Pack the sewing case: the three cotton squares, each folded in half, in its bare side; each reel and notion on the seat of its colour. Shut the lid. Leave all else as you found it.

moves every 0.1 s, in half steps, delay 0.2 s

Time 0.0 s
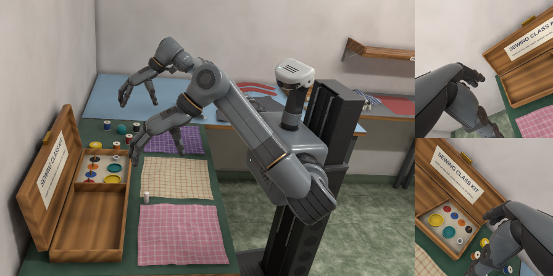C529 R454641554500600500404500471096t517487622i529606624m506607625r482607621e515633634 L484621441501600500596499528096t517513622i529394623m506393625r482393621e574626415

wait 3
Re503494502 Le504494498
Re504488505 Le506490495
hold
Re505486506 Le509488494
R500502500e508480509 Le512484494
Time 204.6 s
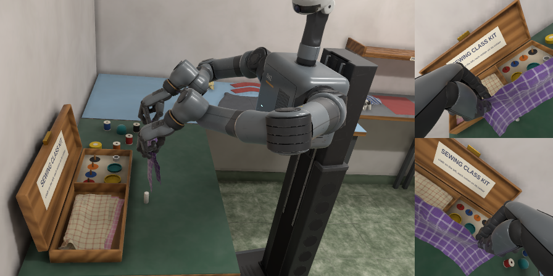C529 R468654538501600492401500488000t515543623i524553626m506557622r486543556e516629631 L474654492499600509599500512000t517459623i524445624m506448624r486458556e554586419

hold
L500500500
hold
hold
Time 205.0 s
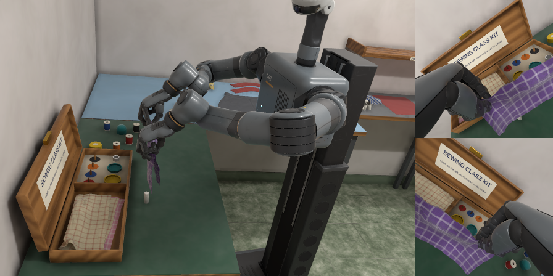C529 R468654537501600492401500488000t515543623i524553626m506557622r486543556e515630630 L474654491499600509599500512000t517459623i524445624m506448624r486458556e555586419

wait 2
R499500492 L499500492
R497500480 L496500479497500500500
R495500464 L493500462
R490500450 L490500450
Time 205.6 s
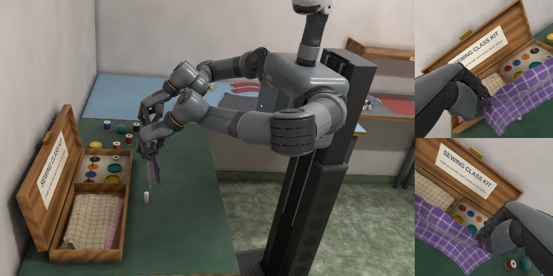C529 R468654536501600492401500488000t515543623i524553626m506557622r486543556e514630628 L474654490499600509599500512000t517459623i524445624m506448624r486458556e555586418

R487500438 L488500439t500493498m500503499
R485500434 L488498433498500499500t500494498
R484498431 L484498431
R485498434 L483500432497498500500e522492491
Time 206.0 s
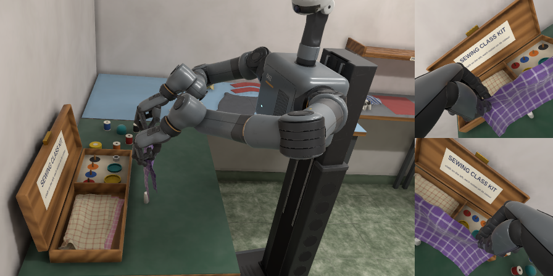C529 R466654525501600492401500488000t515543623i524553626m506557622r486543556e507633616 L472654479499600508599500512000t517459623i524445624m506448624r486458556e562585415

R483500440 L483500440e518490493
R482500447 L481498446
R481500456 L480498453
R478500459 L480500460
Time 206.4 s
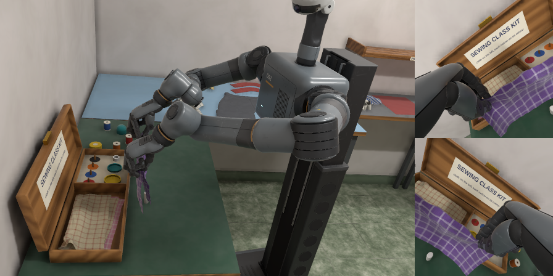C529 R462654511501600492401500488000t515543623i524553626m506557622r486543556e502633603 L468654465499600507599500513000t517459623i524445624m506448624r486458556e566584413

R476502462 L479502462
R475502464 L476502462
R475502464 L476502462
R476502465 L476502465
